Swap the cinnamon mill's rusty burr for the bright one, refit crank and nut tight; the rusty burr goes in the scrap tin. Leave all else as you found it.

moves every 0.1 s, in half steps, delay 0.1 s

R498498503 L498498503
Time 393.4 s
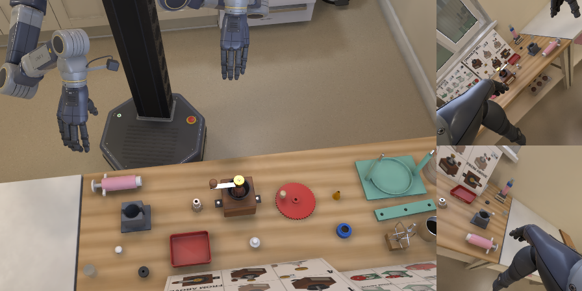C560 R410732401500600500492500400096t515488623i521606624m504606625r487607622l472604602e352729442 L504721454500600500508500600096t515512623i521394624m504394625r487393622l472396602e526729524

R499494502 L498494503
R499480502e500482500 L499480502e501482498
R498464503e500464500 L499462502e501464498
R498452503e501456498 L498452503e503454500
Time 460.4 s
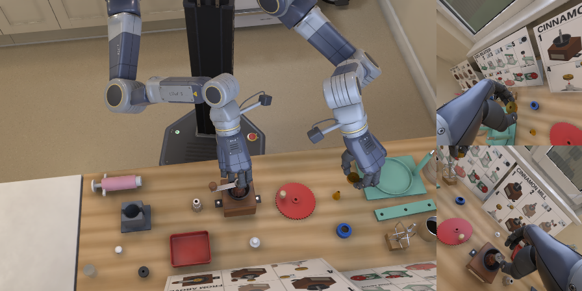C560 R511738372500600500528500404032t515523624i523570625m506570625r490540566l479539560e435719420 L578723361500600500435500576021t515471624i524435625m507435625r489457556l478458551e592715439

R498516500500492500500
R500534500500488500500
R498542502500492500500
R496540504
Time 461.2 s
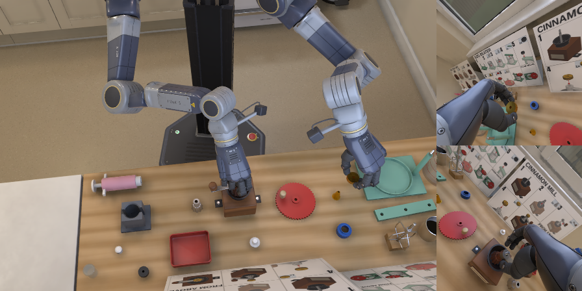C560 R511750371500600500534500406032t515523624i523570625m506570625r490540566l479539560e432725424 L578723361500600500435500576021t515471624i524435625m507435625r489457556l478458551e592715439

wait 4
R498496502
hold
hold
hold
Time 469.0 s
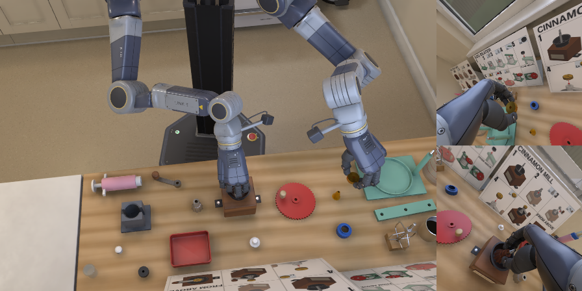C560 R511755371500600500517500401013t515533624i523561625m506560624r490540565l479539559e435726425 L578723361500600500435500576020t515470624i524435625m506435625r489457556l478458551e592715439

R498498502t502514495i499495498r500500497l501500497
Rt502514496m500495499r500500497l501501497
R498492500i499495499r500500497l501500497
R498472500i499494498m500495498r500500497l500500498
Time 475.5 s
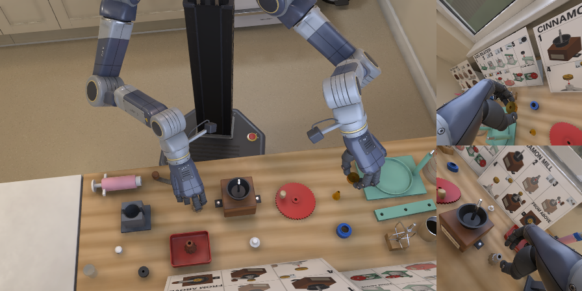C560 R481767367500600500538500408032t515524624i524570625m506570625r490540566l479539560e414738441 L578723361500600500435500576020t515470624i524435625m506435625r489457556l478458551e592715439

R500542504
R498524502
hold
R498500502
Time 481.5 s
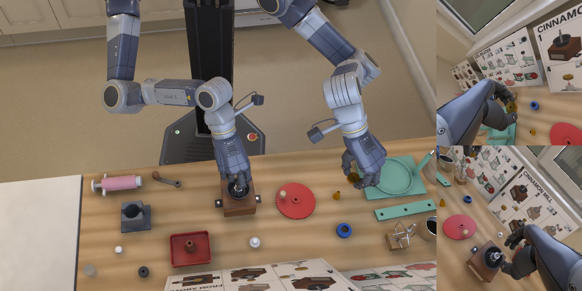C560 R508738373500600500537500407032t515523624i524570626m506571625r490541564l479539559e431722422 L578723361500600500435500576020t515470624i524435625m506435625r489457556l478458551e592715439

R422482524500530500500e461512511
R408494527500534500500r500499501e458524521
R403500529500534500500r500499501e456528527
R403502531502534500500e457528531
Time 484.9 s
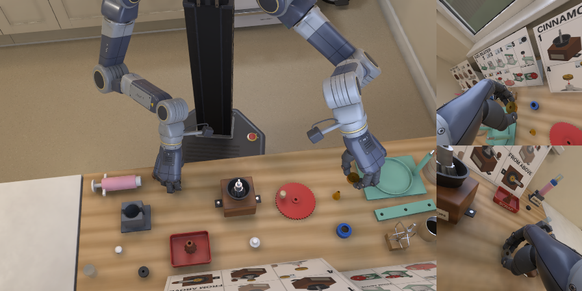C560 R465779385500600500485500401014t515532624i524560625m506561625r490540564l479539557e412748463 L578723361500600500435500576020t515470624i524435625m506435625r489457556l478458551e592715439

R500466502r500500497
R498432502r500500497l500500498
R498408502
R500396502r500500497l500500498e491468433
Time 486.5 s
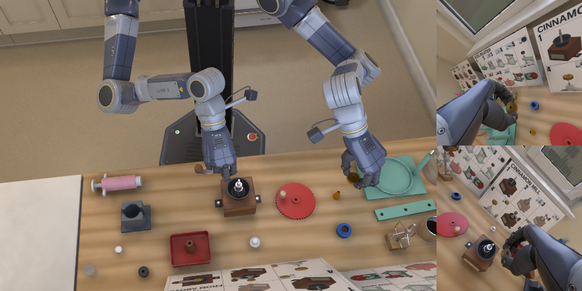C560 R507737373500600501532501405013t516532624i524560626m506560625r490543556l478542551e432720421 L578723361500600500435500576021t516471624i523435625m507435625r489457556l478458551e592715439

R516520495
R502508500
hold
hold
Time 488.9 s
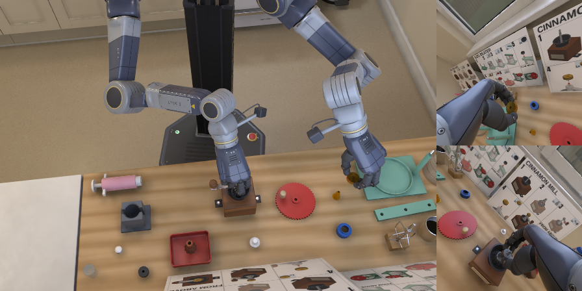C560 R511751371501600500533500406015t515530625i525560626m506561626r490543556l478542550e433726425 L578723361500600500435500576021t515471624i523435625m507435625r489457556l478458551e592715439

Rt500497499i500504499m500504499
R498496502t500493499i500510499m500508499r500499502l500499501
R498474502t500494500i499508500m500507500r500497503l501498505
R498450502i499505500r500498506l500499504 L494498504500496500500
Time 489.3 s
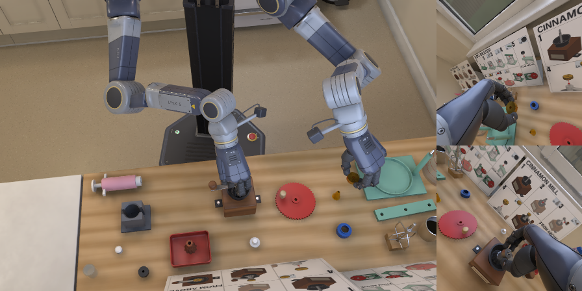C560 R511750372500600500533500406028t515525624i525568625m506568625r490542557l478541551e433725424 L578723361500600500435500576021t515471624i523435625m507435625r489457556l478458551e592715439

R494440504r500499504l501498504e502470480 L465504507500480500500
R486442505l501499504 L435510513500462500500
R472460504r500500502l501499504 L423510510500458500500t500488497i500506499m500505498e482468450
R461478507r500500502 L427510508500460500500t500487496i500507498m499506497e520402455
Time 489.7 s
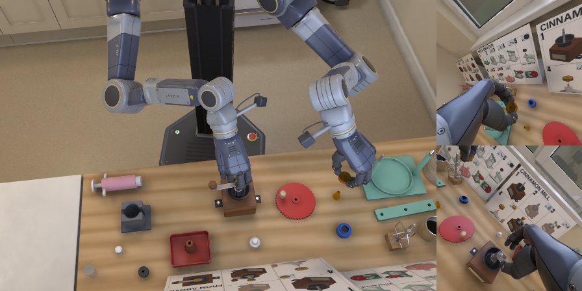C560 R509738372501600500533499406033t515523624i524570625m506570625r490540562l479539557e432721421 L569724362499600500422500562021t515471624i523435625m507435625r489457556l478458551e588713431

R457484509m501500500r500500502 L437510513502460498500t500485496i499508498m499507497e526366456
R445486512r500500502l500500501 L430512519502454500500t501484495e494356443
R423492514r500500502 L412516517500444502500e453362428
R405496515e467512517 L398516516500436500500e416378423
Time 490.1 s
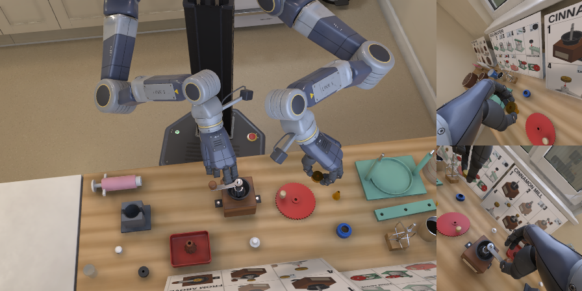C560 R498735374501600499533499406033t515523624i524570625m507570625r490540565l479539559e423724424 L553728365500600500406500533020t514470624i524435625m506435624r489457556l478458551e586683419

R398498516e435526533 L392516518502434500500e393406427
R398498516 L392514518500434502500e384436441
R400498516 L392516518500434502500e383462453
R406498517 L404518519500436502500e391482463
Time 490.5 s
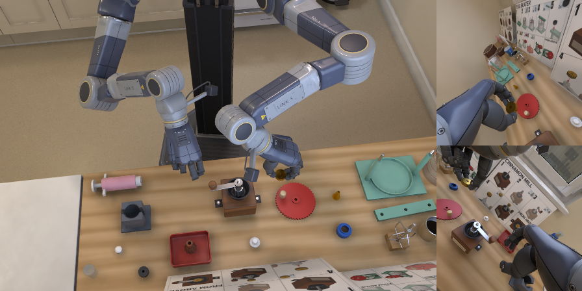C560 R475735377501600499533499406033t515523624i524570625m507570625r490540566l479539560e408730434 L530732368501600500401501483020t514470624i524435625m506435625r489457556l478458551e562668405

R413498515 L423520516500442502500e412492477
R417498514 L439524511500450502500e419478488
R413498515502500502500 L453532508500472502500e428474494
R411496515 L467532507500492502500e448484498
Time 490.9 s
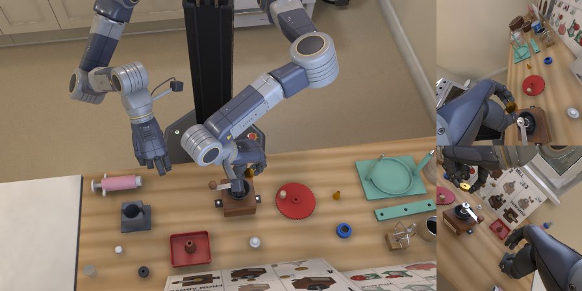C560 R456735380501600500533499406033t515523624i524570625m507570625r490540566l479539560e399734444 L514737371501600500416500445020t514470624i524435625m506435625r489457556l478458551e544663402

R427496512 L484520505e472498498
R451498510
R477500506
R496498502
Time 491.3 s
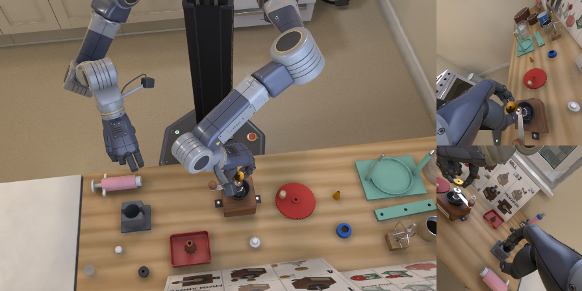C560 R441734382500600500533500406033t515523624i524570625m507570625r490540566l479539560e395735450 L510741371500600500417500444020t514470624i524435625m506435625r489457556l478458551e541663402

hold
hold
hold
hold
R502500502 L502498504
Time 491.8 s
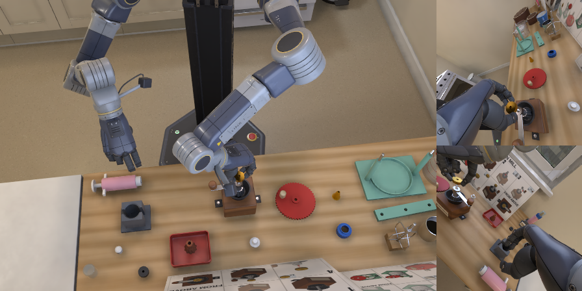C560 R441734382500600500533500406033t515523624i524570625m507570625r490540566l479539560e395735450 L510741371500600500417500444020t514470624i524435625m506435625r489457556l478458551e541663402

R504500502 L502500504
hold
hold
hold
L502504502
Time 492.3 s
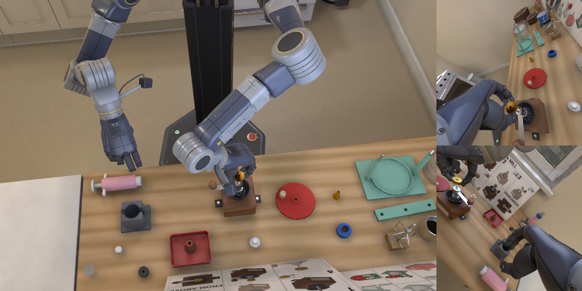C560 R441734382500600500533500406033t515523624i524570625m507570625r490540566l479539560e395735450 L510741371500600500417500444020t514470624i524435625m506435625r489457556l478458551e541663402

L500510500
L500514500
L502516502
L502516502t502485496i499509498
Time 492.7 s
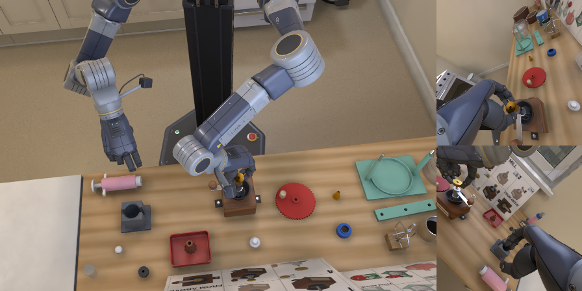C560 R441734382500600500533500406033t515523624i524570625m507570625r490540566l479539560e395735450 L510745371500600500417500444020t514470624i524435625m506435625r489457556l478458551e540665402

L502516502
hold
L500502502
hold
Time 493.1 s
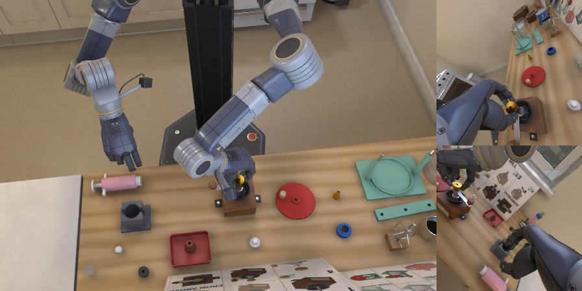C560 R441734382500600500533500406033t515523624i524570625m507570625r490540566l479539560e395735450 L510747371500600500417500444020t515470624i524435625m506435624r489457556l478458551e540666401

hold
L502502504500542500500e498482504
L504502504500586500500
L504502504500602500500e515458511
L502502504500602500500
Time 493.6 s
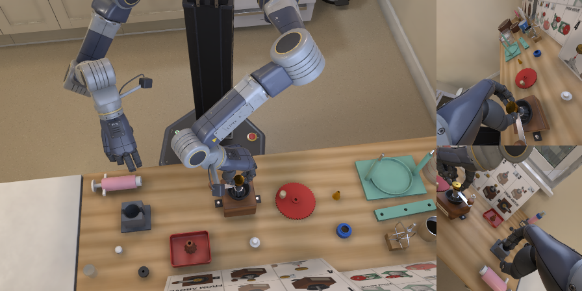C560 R441734382500600500533500406033t515523624i524570625m507570625r490540566l479539560e395735450 L510747371500600500402500482020t515470624i524435625m506436624r489457556l478458551e542659403

L504502502500602500500e543478511
L504502502502602500500e565496511
L502502502500602500500
L502502502500604500500e578490524
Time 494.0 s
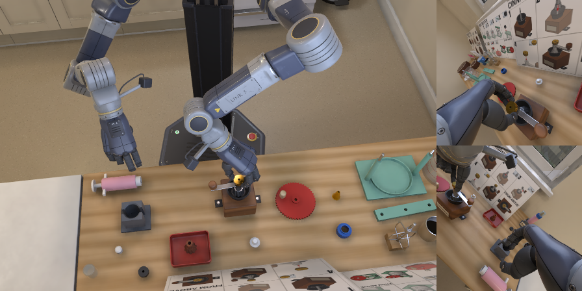C560 R441734382500600500533500406033t515523624i524570625m507570625r490540566l479539560e395735450 L511747372500600500417500557020t515470624i524436625m506436624r489457556l478458551e554655406

L502502502500604500500e590506529
L502502502500602502500
L502502502500602502500t501484495i498509497m501505499e603518548
L500502502500600500500e602540552
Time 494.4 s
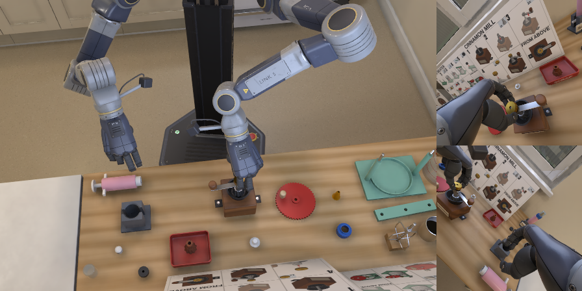C560 R441734382500600500533500406033t515523624i524570625m507570625r490540566l479539560e395735450 L511747372500600501481499598019t515470624i524436625m506436624r489457556l478458551e575656415

L500502502500590500500e588544551
L500502504500578502500e563534543
L500502504500570502500e542520533
L500502504500562502500e526518522
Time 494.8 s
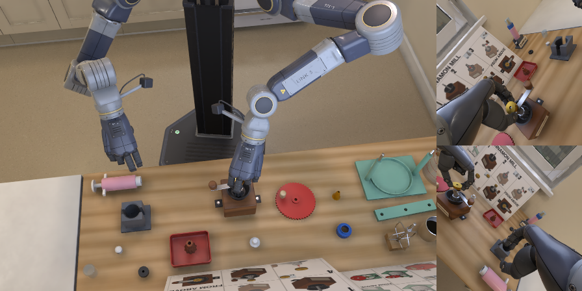C560 R442734382500600500533500406033t515523624i524570625m507570625r490540566l479539560e395735450 L511747372501600501544499590020t515470624i523435625m507436625r489457556l478458551e589663424

L500502504500556502500e519526514
L500502502500554500500
L500502502500554500500e521570510
L498502502500560500500e521618512
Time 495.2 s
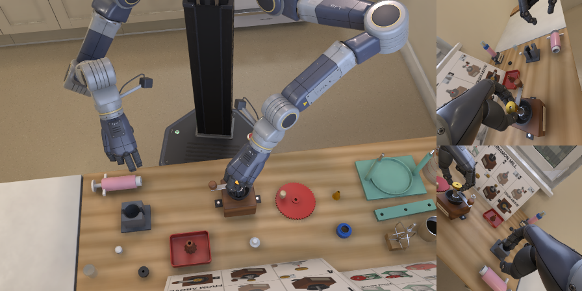C560 R441734382500600500533500406033t515523624i524570625m507570625r490540566l479539560e395735450 L511747371501600500578499563020t515470624i523435625m507436625r489457556l478458551e594671427

L498502502500566502500e504630504
L500502504502574502500
L500502504502586500500
L498502504500598500500
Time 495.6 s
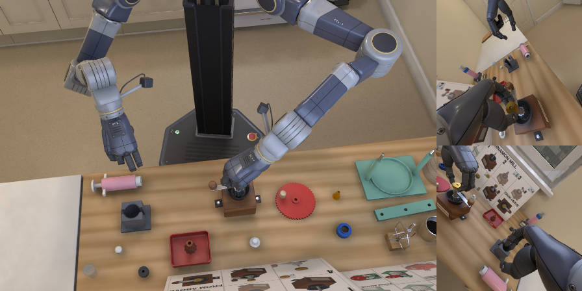C560 R442734382500600500533500406033t515523624i524570625m507570625r490540566l479539560e395735450 L511747371500600500599500515020t515470624i523435625m507436625r489457556l478458551e591691425

L498502504500602500500
L500502504500604500500e419492433
L500502504502604500500e409474433
L498502504502590498500
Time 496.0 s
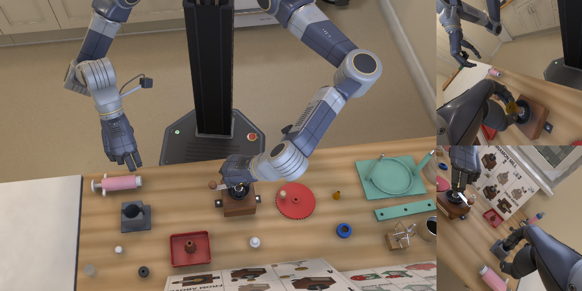C560 R441734382500600500533500406033t515523624i524570625m507570625r490540566l479539560e395735450 L511747371500600499581500442020t515470624i523436625m507436625r489457556l478458551e575691411

L498502506500552498500
hold
hold
Lt499483495i499507497
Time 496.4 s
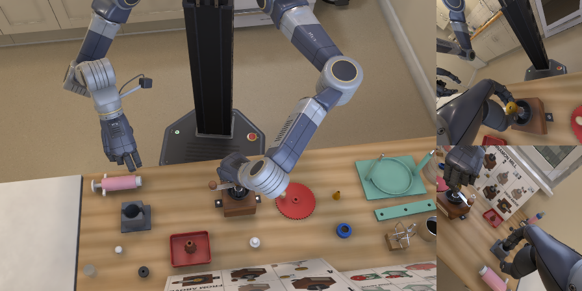C560 R441734382500600500533500406033t515523624i524570625m507570625r490540566l479539560e395735450 L511747371500600500559500419020t516471624i523436625m507436625r489457556l478458551e569690408

L500498502500500500500
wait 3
L500500504t501488497i499506499m500504499
L500502504t500496499i500502499m500501499
Lt500501500i500499500m500499500
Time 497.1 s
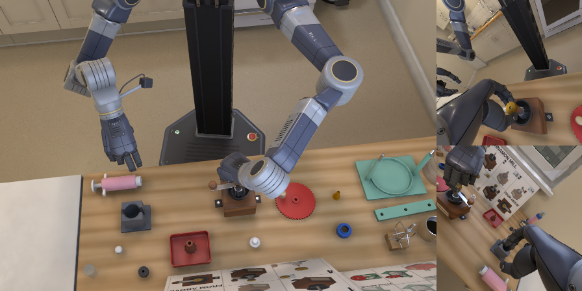C560 R441734382500600500533500406033t515523624i524570625m507570625r490540566l479539560e395735450 L511747371500600500559500419021t515472624i523436625m507436625r489457556l478458551e569690408

L500502504502494500500t500502500i500498500m500498500
L500500504500456500500t500503500i500496500m500496500
L500498502500414500500e575510544
L504498504500394500500i500499500
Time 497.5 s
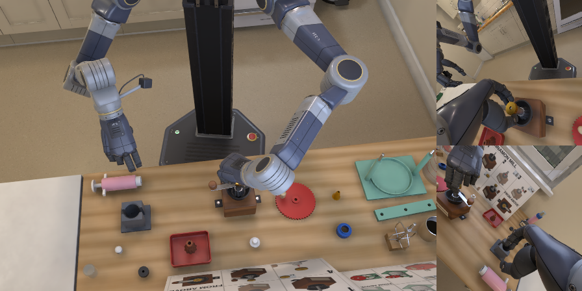C560 R441735382500600500533500406033t515523624i524570625m507570625r490540566l479539560e395735450 L510747371500600500582500443028t514475624i524432624m507432625r489457556l478458551e577691413

L504498504500392500500i500501500
L500496502498394502500t500501500i500500501m500499501r500501502l500501501e569494562
L498496500498398502500i500499501m500498501r500502506l501502505e558456551
L500498502500412502500i500498500r500501504l501501504
